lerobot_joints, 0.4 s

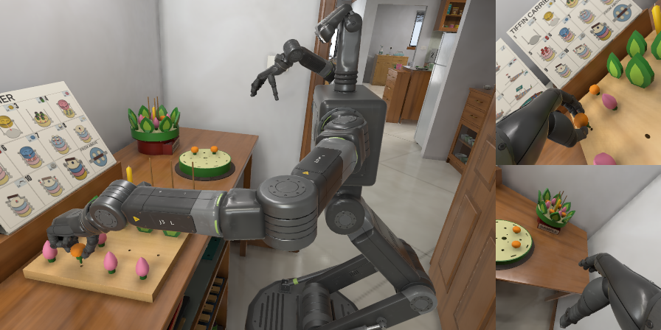R joints 79 109 -37 136 93 -89 52, 283 -411 273, 0 0 -100, 93 -37 0, 96, tips 15 -12 123, 21 106 124, 4 106 125, -13 107 122, -28 104 102. L joints 79 69 -81 75 98 -33 -16, 606 456 72, 24 -6 -97, -94 25 -25, 23, tips 15 -28 124, 24 -65 125, 7 -65 126, -10 -40 61, -21 -40 55. Torso joints 249. Base. Camera 186 954 536, 10 -91 -40, -99 -13 5
{"right_j1.pos": 78.7, "right_j2.pos": 109.2, "right_j3.pos": -36.6, "right_j4.pos": 136.1, "right_j5.pos": 92.5, "right_j6.pos": -89.0, "right_j7.pos": 51.6, "right_grip.pos": 100, "right_thumb_x.pos": 14.9, "right_thumb_y.pos": -12.0, "right_thumb_z.pos": 123.1, "right_index_x.pos": 21.1, "right_index_y.pos": 105.7, "right_index_z.pos": 124.2, "right_middle_x.pos": 4.0, "right_middle_y.pos": 106.3, "right_middle_z.pos": 125.3, "right_ring_x.pos": -12.5, "right_ring_y.pos": 106.7, "right_ring_z.pos": 121.6, "right_little_x.pos": -28.1, "right_little_y.pos": 104.4, "right_little_z.pos": 102.2, "left_j1.pos": 78.9, "left_j2.pos": 68.8, "left_j3.pos": -80.7, "left_j4.pos": 75.3, "left_j5.pos": 98.3, "left_j6.pos": -33.1, "left_j7.pos": -15.9, "left_grip.pos": 24, "left_thumb_x.pos": 15.5, "left_thumb_y.pos": -27.8, "left_thumb_z.pos": 124.3, "left_index_x.pos": 24.2, "left_index_y.pos": -65.3, "left_index_z.pos": 125.1, "left_middle_x.pos": 6.6, "left_middle_y.pos": -65.5, "left_middle_z.pos": 125.6, "left_ring_x.pos": -9.5, "left_ring_y.pos": -40.4, "left_ring_z.pos": 61.2, "left_little_x.pos": -20.7, "left_little_y.pos": -39.9, "left_little_z.pos": 55.2, "t1.pos": 249.0, "forward.pos": 0.0, "left.pos": 0.0, "turn_left.pos": 0.0}

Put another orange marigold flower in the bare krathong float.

{"right_j1.pos": 78.7, "right_j2.pos": 109.2, "right_j3.pos": -36.5, "right_j4.pos": 136.1, "right_j5.pos": 92.6, "right_j6.pos": -89.2, "right_j7.pos": 51.6, "right_grip.pos": 100, "right_thumb_x.pos": 14.9, "right_thumb_y.pos": -12.0, "right_thumb_z.pos": 123.1, "right_index_x.pos": 21.1, "right_index_y.pos": 105.6, "right_index_z.pos": 124.3, "right_middle_x.pos": 3.9, "right_middle_y.pos": 106.3, "right_middle_z.pos": 125.3, "right_ring_x.pos": -12.6, "right_ring_y.pos": 106.7, "right_ring_z.pos": 121.6, "right_little_x.pos": -28.2, "right_little_y.pos": 104.3, "right_little_z.pos": 102.2, "left_j1.pos": 94.0, "left_j2.pos": 70.4, "left_j3.pos": -81.8, "left_j4.pos": 83.5, "left_j5.pos": 91.1, "left_j6.pos": -46.5, "left_j7.pos": -2.8, "left_grip.pos": 8, "left_thumb_x.pos": 16.4, "left_thumb_y.pos": -41.0, "left_thumb_z.pos": 121.2, "left_index_x.pos": 23.1, "left_index_y.pos": -58.6, "left_index_z.pos": 123.5, "left_middle_x.pos": 6.4, "left_middle_y.pos": -58.1, "left_middle_z.pos": 123.3, "left_ring_x.pos": -9.5, "left_ring_y.pos": -40.3, "left_ring_z.pos": 57.5, "left_little_x.pos": -21.0, "left_little_y.pos": -40.6, "left_little_z.pos": 52.6, "t1.pos": 248.3, "forward.pos": 0.0, "left.pos": 0.2, "turn_left.pos": 0.0}
